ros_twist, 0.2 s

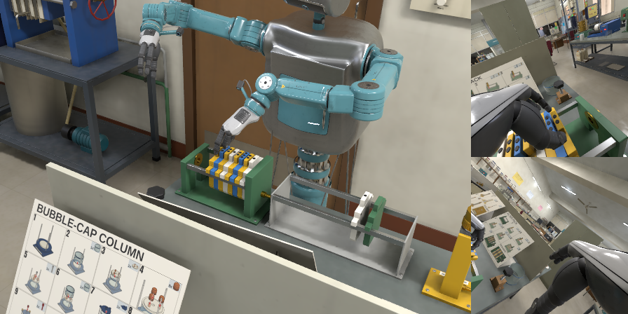R 560 -325 351, 42 23 -88, 77 42 48, 96, tips 15 -12 123, 21 106 124, 4 106 125. L 547 -65 177, 8 -36 -93, -100 -4 -7, 31, tips 17 -16 124, 15 -80 126, 7 -45 64. Base. Camera 1632 666 961, -72 -45 -53, -55 84 2

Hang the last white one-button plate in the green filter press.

right_twist: {linear: {x: 0.000, y: 0.000, z: 0.000}, angular: {x: 0.00, y: 0.00, z: 0.00}}
right_gripper: {position: 0.096}
right_thumb: {thumb_x: 0.000, thumb_y: 0.000, thumb_z: 0.000}
right_index: {index_x: 0.000, index_y: 0.000, index_z: 0.000}
right_middle: {middle_x: 0.000, middle_y: 0.000, middle_z: 0.000}
left_twist: {linear: {x: -0.004, y: 0.173, z: 0.050}, angular: {x: 0.00, y: 0.00, z: 0.00}}
left_gripper: {position: 0.036}
left_thumb: {thumb_x: 0.000, thumb_y: 0.000, thumb_z: 0.000}
left_index: {index_x: 0.000, index_y: 0.000, index_z: 0.000}
left_middle: {middle_x: 0.000, middle_y: 0.001, middle_z: 0.015}
cmd_vel: {linear: {x: 0.000, y: 0.000}, angular: {z: 0.00}}
